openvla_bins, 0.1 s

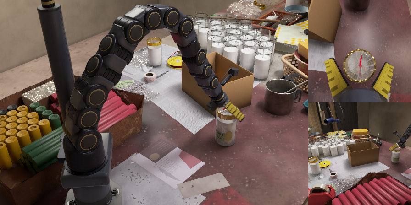R 246 27 1179, 49 52 70, 57 42 -71, 84. Camera 795, -5 -84 -54

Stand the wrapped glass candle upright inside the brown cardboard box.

128 128 128 128 128 128 243
